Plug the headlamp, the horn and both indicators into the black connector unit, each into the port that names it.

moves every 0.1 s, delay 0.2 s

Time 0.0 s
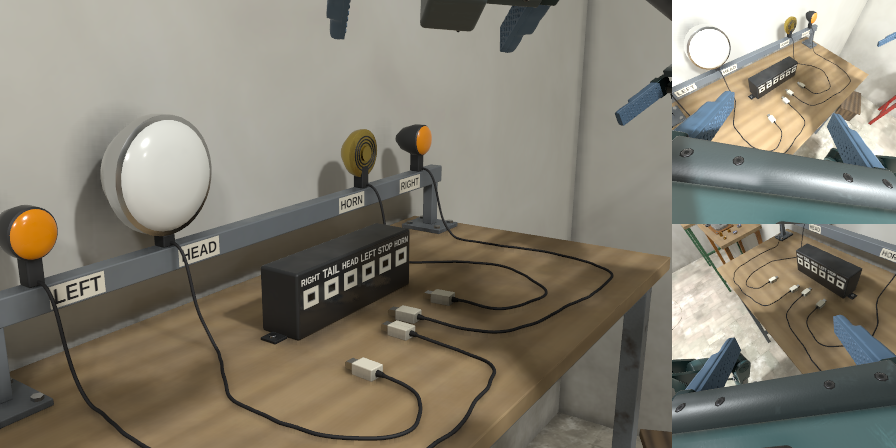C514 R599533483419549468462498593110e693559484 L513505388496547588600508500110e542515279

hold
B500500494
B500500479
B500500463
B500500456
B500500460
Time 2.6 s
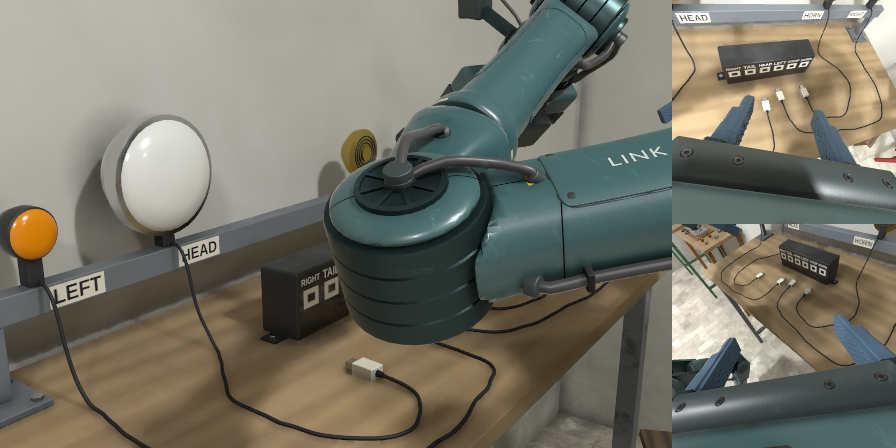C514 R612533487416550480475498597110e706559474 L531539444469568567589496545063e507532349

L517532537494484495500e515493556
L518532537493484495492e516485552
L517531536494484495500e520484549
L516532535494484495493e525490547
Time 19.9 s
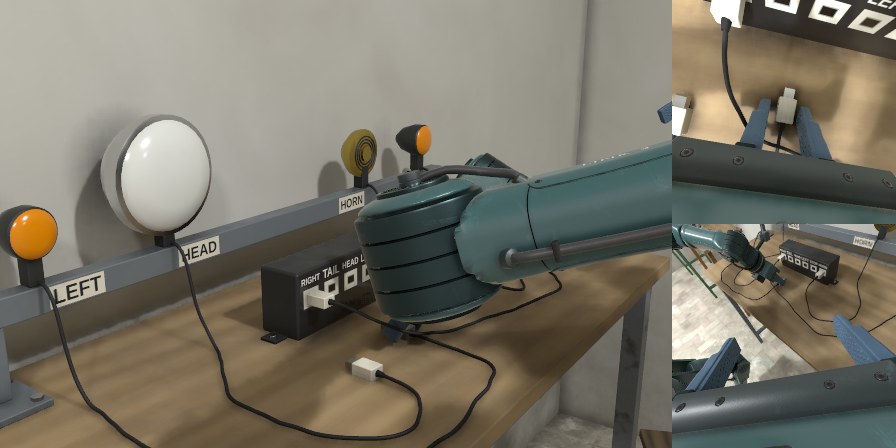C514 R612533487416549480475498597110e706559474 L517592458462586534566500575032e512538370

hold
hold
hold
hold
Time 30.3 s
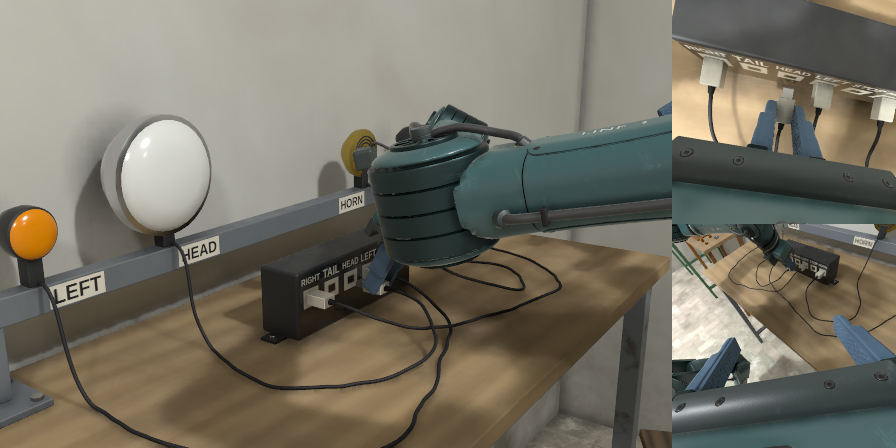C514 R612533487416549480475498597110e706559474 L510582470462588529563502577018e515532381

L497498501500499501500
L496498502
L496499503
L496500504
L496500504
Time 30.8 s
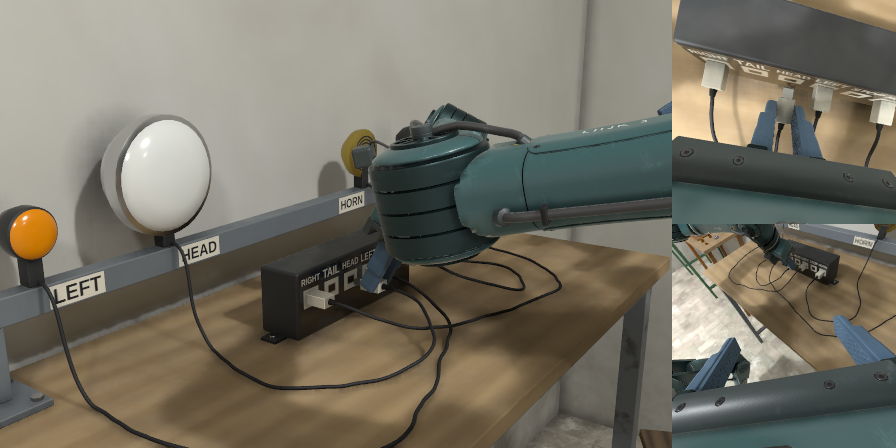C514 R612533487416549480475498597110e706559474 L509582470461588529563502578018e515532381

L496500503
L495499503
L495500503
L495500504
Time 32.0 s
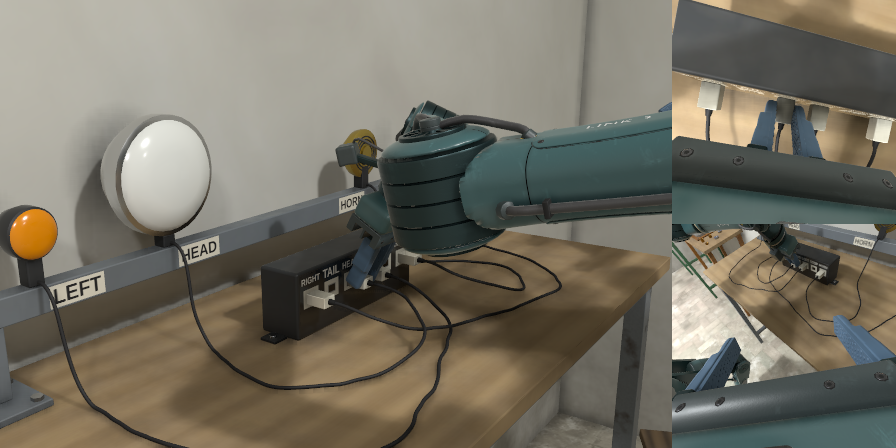C514 R613532486415549480475498597110e706559474 L505581474462588528563503578018e517532384

L500500500501500501500
L501500499
L502500499
hold
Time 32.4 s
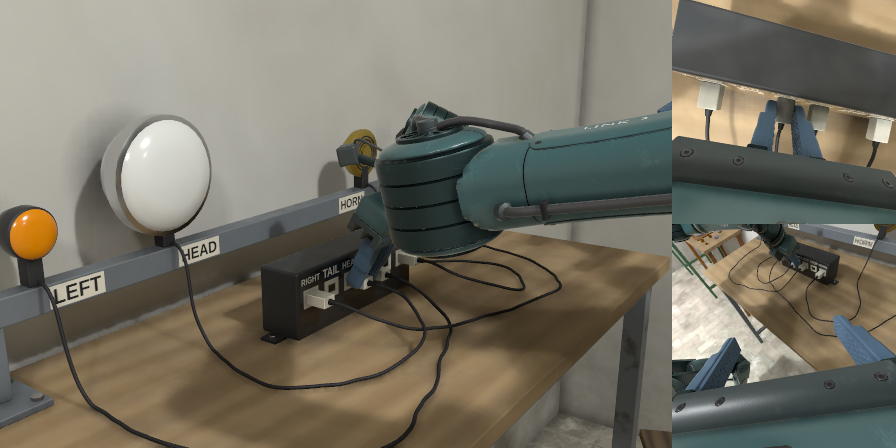C514 R612533487416549480475498597110e706559474 L505581474462588528563502578018e516532384

hold
L501499499500500500510
L501499499500500500511
hold
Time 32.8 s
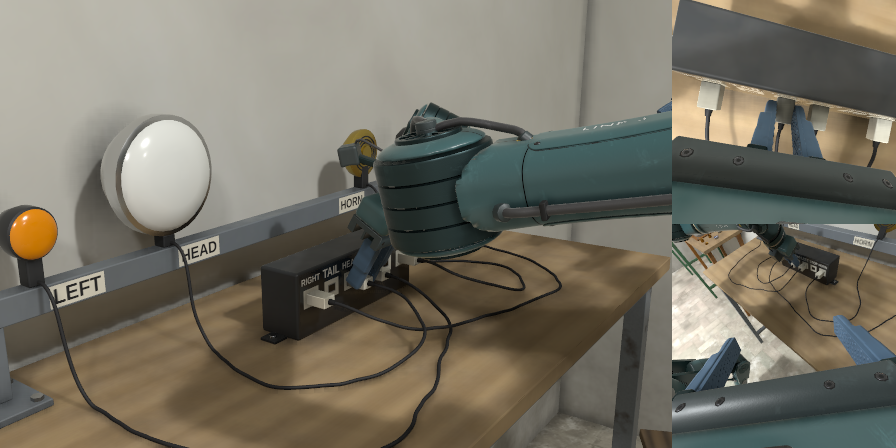C514 R612533487416549480475498597110e706559474 L505582474461588529563502578018e516532384

L500500500
hold
L500499500
L503493498
L507485495500500500506
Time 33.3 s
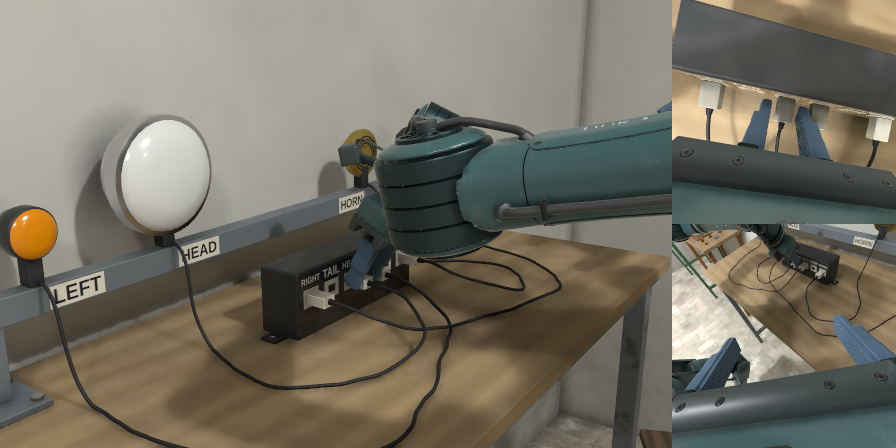C514 R612533487416549480475498597110e706559474 L506581474461588529563502578029e516532383

L511476492
L515470489500500500521
L518464487
L520463486499500500520
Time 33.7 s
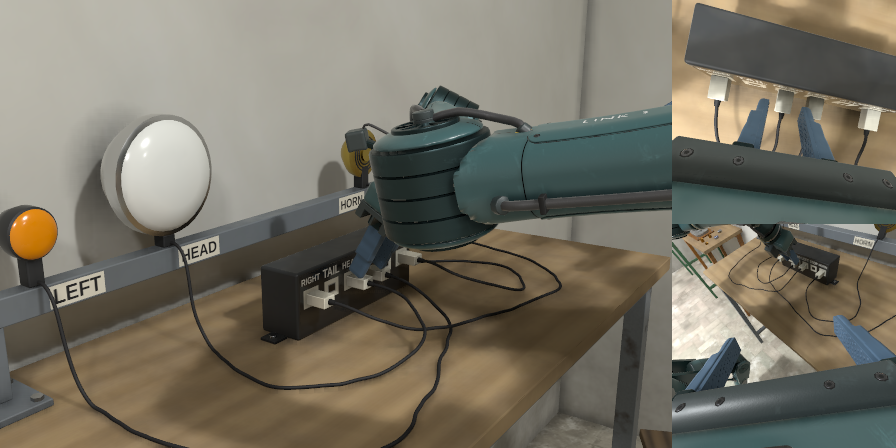C514 R612533487416549480475498597110e706559474 L509573471461587529563502578040e514528381

L519466487
L516471488500500500509
L512479491
L508485494
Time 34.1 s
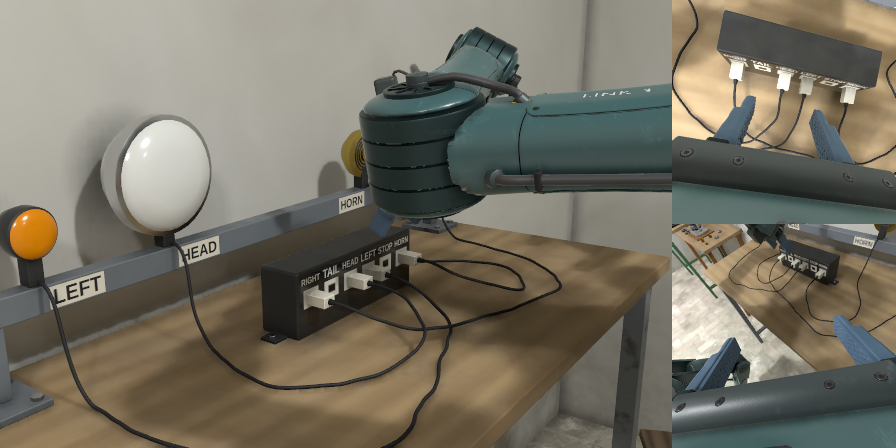C514 R613533487416549479475498597110e706559474 L517558465461587529563503578069e512521380

L504493498
hold
hold
hold
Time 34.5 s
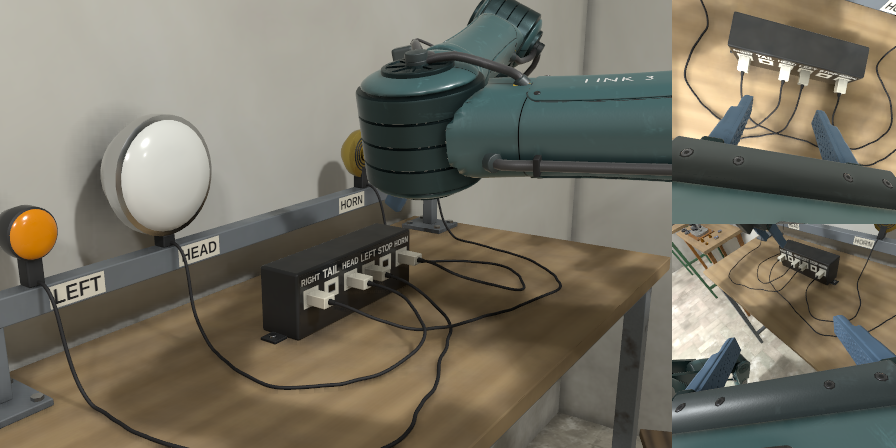C514 R613533487416549480475498597110e706559474 L520553463461587529563503578070e512519379

hold
hold
hold
hold
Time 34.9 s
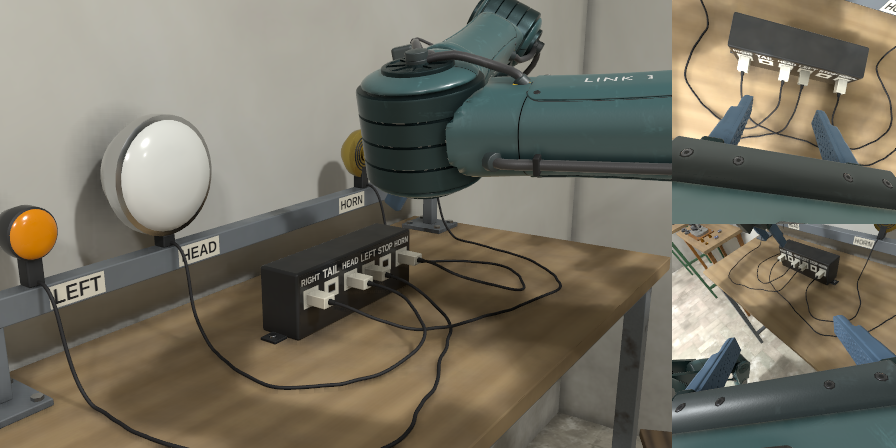C514 R612533487416549480475498597110e706559474 L520553463461587529563503578070e512519380

hold
hold
hold
hold
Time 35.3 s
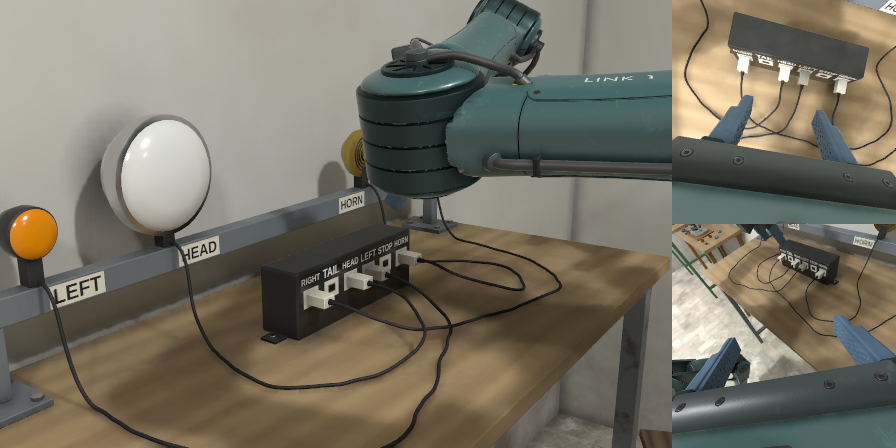C514 R612533487416549480475498597110e706559474 L520553463461587529563503578070e512519380

done
